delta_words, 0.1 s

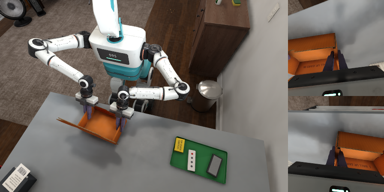R -391 905 361, -18 87 -46, 93 0 -37, 9. L -172 886 273, -18 86 -47, 93 -1 -38, 16. Base. Camera 934, -2 87 49, 100 3 0

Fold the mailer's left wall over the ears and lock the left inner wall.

R right 3 down 1 near 1 tipaway 0 close 9 L left 3 away 2 cw 1 close 7 B500500500
